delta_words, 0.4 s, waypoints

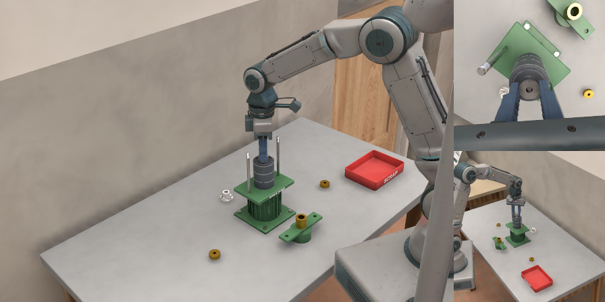R 57 730 1201, 0 100 0, -3 0 -100, 25. Camera 1719, -3 51 86, 100 6 0

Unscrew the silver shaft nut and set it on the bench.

R left 1 up 1 away 1 ccw 50 close 25
